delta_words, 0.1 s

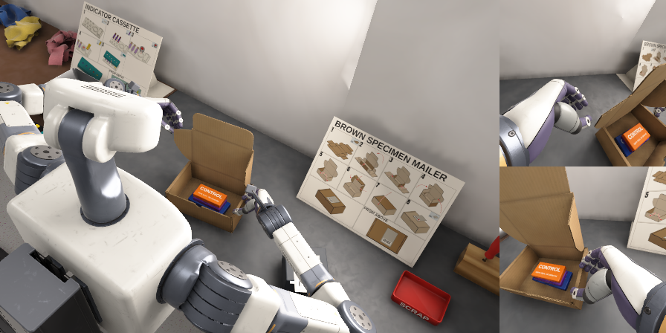R 42 1047 815, -64 71 29, 48 6 88, 44, tips 17 17 125, 22 76 125, 4 76 125, -12 77 122, -28 79 109. L -184 965 1063, 59 67 -45, -60 0 -80, 20, tips 15 -29 124, 21 -64 125, 4 -64 125, -12 -65 122, -28 -67 109. Base. Camera 1134, 5 73 68, 100 -6 0

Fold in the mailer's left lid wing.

R left 2 down 9 near 1 tipnear 1 close 1t497501499i499501501m500500500r500501500l500501500 L right 21 down 1 near 6 tipaway 0 open 1t500500500i500501500m500500500r500500500l500500500 B500500500
